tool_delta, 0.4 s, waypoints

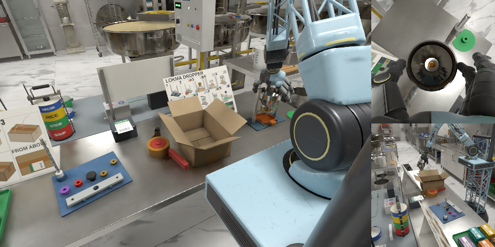R 443 484 999, 26 87 42, 86 -1 -51, 126, tips 0 -79 176, 30 100 174, 0 70 178, -30 99 174. Camera 1470, -1 56 83, 100 3 0

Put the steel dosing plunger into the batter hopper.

R504498486500500500511t500496499i500523484m500508500r500525484
